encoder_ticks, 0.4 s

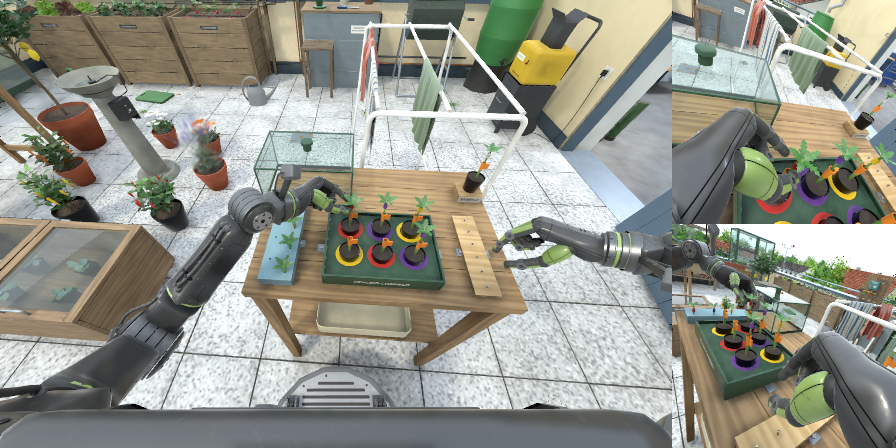R joints 68 99 -92 106 164 -46 -72, 353 -348 121, 2 57 -82, 75 53 39, 10, tips 15 29 124, 15 65 125, 6 43 74, -10 40 66, -21 39 59. L joints 28 22 -34 113 41 -57 68, 489 -25 130, -1 -84 -54, -100 -1 2, 10, tips 15 -29 125, 15 -65 126, 7 -44 74, -10 -41 66, -22 -38 58. Torso joints 426. Base. Head 0 52. Camera 97 -3 549, 62 0 -78, 0 -100 0
2823,3176,1000,3252,3912,1519,1226,10,15,29,124,15,65,125,6,43,74,-10,40,66,-21,39,59,2371,2301,1660,3334,2511,1401,2822,10,15,-29,125,15,-65,126,7,-44,74,-10,-41,66,-22,-38,58,426,0,0,2048,2047,2634

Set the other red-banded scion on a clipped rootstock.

2823,3176,1000,3253,3912,1519,1226,9,15,29,124,15,64,125,6,43,74,-10,40,66,-21,39,59,2295,2428,1728,3414,2609,1431,2787,10,15,-29,125,15,-65,125,7,-44,74,-10,-41,66,-21,-38,58,426,0,0,2048,2048,2633
